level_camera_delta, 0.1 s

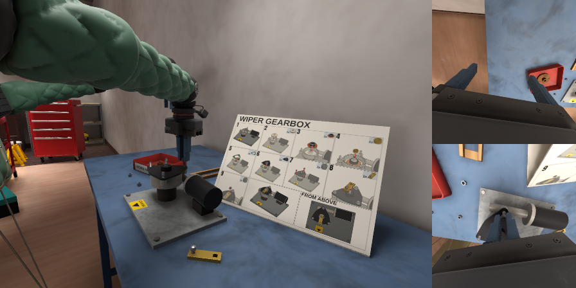R -96 188 641, 0 100 0, 88 0 -48, 12. L -259 59 1185, 0 100 0, 44 0 -90, 110. Camera 1183, 1 22 98, 100 -3 0

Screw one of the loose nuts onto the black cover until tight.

R500505500500500500495
